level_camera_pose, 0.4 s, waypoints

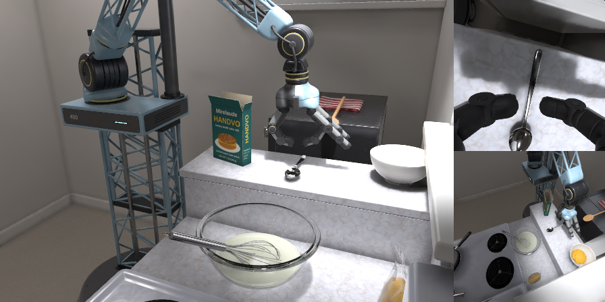R 191 361 989, 7 100 3, 97 -6 -23, 22, tips 0 -24 158, 30 125 157, 0 21 160, -30 125 157. Camera 416, -1 35 93, 100 2 0
R548590497507600503597494477022t500500500i500500500m500500500r500500500

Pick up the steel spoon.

R551603499506599488592490461022t500501500i500499500m500501500r500499500
